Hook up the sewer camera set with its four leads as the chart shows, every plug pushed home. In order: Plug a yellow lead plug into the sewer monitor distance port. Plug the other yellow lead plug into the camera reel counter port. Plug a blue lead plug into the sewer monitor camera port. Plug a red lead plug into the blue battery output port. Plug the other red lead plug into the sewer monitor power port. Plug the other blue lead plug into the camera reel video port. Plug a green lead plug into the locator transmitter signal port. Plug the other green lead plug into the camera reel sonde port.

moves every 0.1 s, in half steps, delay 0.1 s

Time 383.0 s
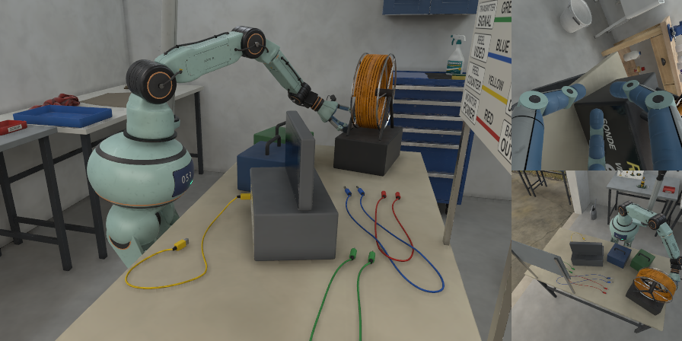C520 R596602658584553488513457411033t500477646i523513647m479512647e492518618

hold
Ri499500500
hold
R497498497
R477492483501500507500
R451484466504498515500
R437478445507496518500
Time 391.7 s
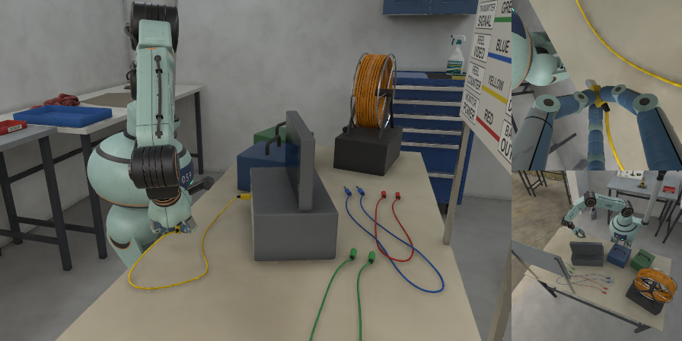C520 R454611457499578563502563422008t500491645i512505646m487506646e445505482

R499500497
hold
R500500500
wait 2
Ri495499498
hold
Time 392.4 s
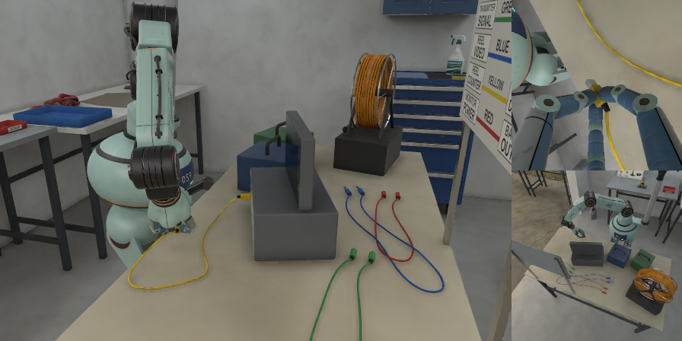C520 R454611456499578563502563422008t500491645i512505646m488506646e444505482

hold
hold
R501472507498502499500t500502499i494498497m507497497
R502446520t500506497i489495494m511495494
R503448554493504497500t500508496i486494492m514494492
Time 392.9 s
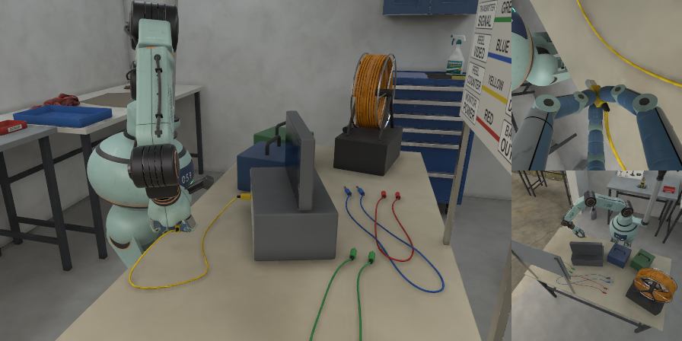C520 R454609457499578563501563422008t500491645i512505646m488505646e444503483

R507464586487508495500
R511470602484510496500t500506497i485495492
R513472608484508496500t500505497
R515476607484508496500
R517478607484510496500
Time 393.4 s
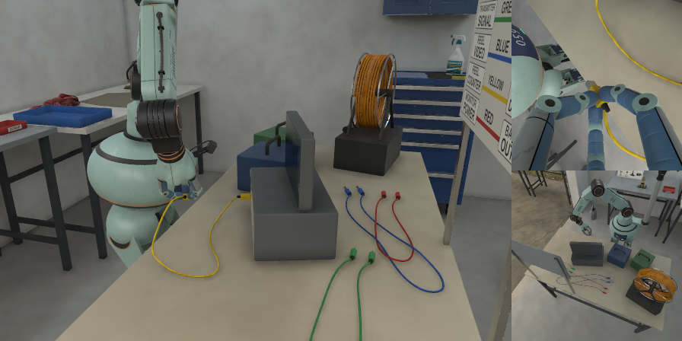C520 R457598479506585553498553415006t500493644i512504646m488505645e444478501

R522480607486510496500
R530480604486510496500i485496492
R540478600486510496500
R550478593486510496500
R568476579484510496500
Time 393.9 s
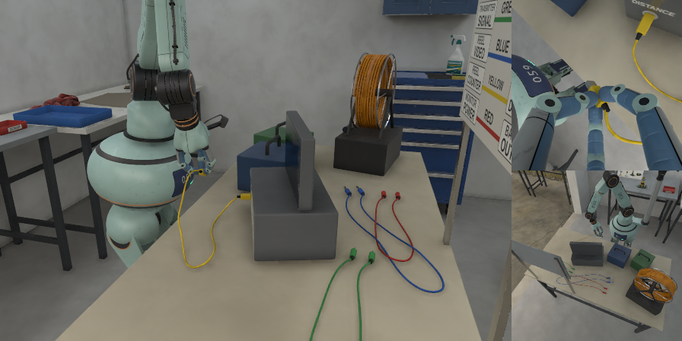C520 R464593508513591538492540409006t500493643i512504646m488505645e444461527

R584474562483510495500t500504498
R594472549480510491500
R598470540479510487500
R601466532478510484500i484496492
R602466531477512482500m514495493
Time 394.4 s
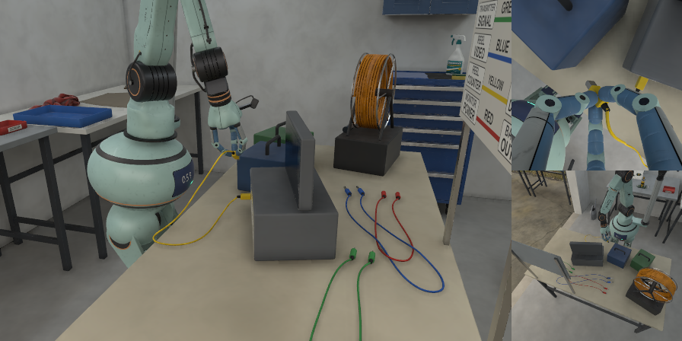C520 R486586524521596519484523404006t500493644i512504646m488505645e442454549

R602476531474512478500
R604488527475514476500m514495492
R608502518477514477500
R609514510480516481500m515495492
R608518516480520481500
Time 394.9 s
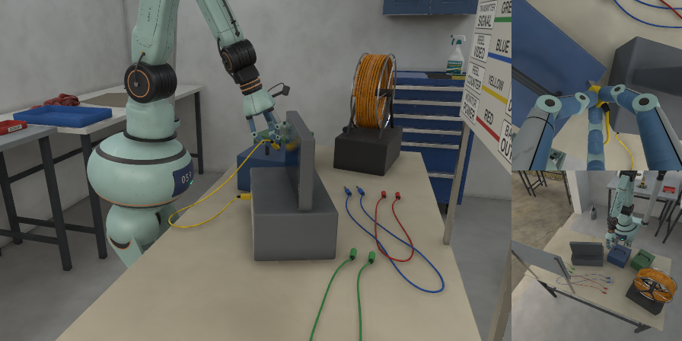C520 R514582530539592494475504403006t500493644i512504646m488505645e444453555

R603514529481522479500i484497492
R591506556481524479500
R578500581483524480500
R568498596484524480500m515496492
R559498601486524483500
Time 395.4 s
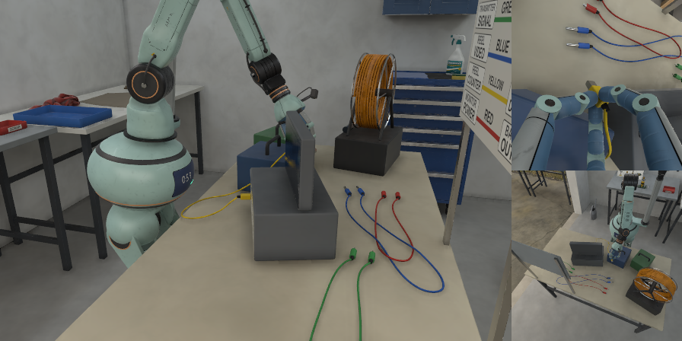C520 R539586541550581469455493411006t500493643i512504646m488505645e463460560

R553498601489524485500
R550498602491522485500
R548496601488522486500
R544496601488522486500
R540494606488522486500
